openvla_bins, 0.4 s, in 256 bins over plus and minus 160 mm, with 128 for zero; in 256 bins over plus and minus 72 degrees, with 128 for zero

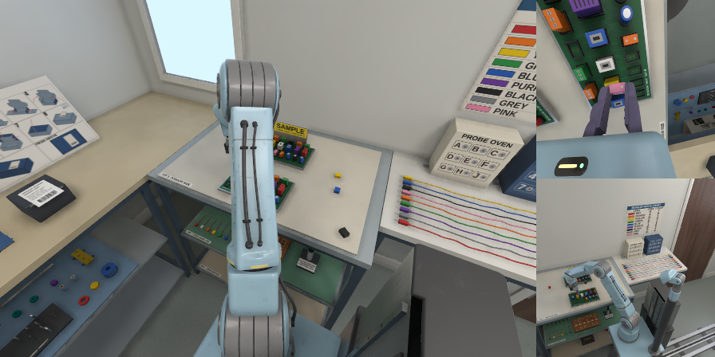R -87 -35 814, 15 87 47, -45 48 -75, 21. Base. Head -63 43. Camera 626, 0 -73 -68

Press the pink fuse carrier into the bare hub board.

128 157 116 116 162 84 0 128 128 128 128 128
